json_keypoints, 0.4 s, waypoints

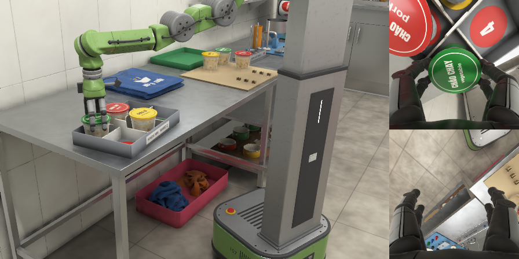R 296 -508 210, 0 0 -100, 40 91 0, 126, tips 18 -74 147, 18 74 147, -18 74 147, -18 -74 147. L 128 777 75, 0 0 -100, -96 27 0, 88, tips 19 54 147, 18 -50 147, -18 -49 147, -18 50 147. Base. Camera -1074 1273 610, 73 -55 -40, -59 -81 2
{"right": {"points": [296.2, -508.0, 330.3, 266.6, -575.2, 210.5, 325.7, -441.5, 210.0], "thumb": [18.4, -73.8, 146.7], "index": [18.4, 73.7, 146.7], "middle": [-18.4, 73.7, 146.7], "ring": [-18.4, -73.7, 146.7]}, "left": {"points": [127.7, 776.6, 195.4, 75.8, 791.4, 75.5, 179.6, 762.5, 75.4], "thumb": [18.7, 53.9, 146.9], "index": [18.4, -49.9, 146.7], "middle": [-18.4, -48.8, 146.7], "ring": [-18.4, 50.3, 146.6]}, "base": [0.0, 0.0, 0.000]}

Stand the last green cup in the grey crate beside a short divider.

{"right": {"points": [296.4, -508.1, 330.3, 266.6, -575.1, 210.5, 325.7, -441.5, 210.2], "index": [18.4, 73.6, 146.7], "middle": [-18.4, 73.6, 146.7]}, "left": {"points": [128.1, 776.8, 250.0, 71.1, 792.9, 130.1, 185.0, 761.3, 129.9], "thumb": [18.7, 57.5, 146.9], "index": [18.4, -57.4, 146.6], "middle": [-18.4, -57.3, 146.6], "ring": [-18.4, 57.0, 146.7]}}
